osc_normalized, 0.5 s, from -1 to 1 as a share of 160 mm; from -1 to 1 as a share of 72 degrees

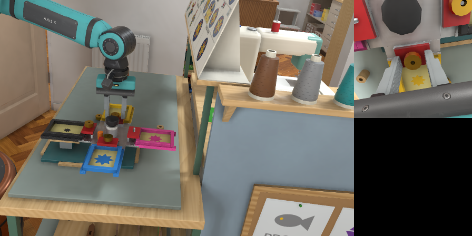R 699 -348 109, 0 0 -100, -99 12 0, 37. Camera 641 -1324 620, 22 86 -46, 97 -19 11

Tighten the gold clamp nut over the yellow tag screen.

[-0.001, -0.001, -0.002, 0.002, 0.000, 0.509, 0.33]
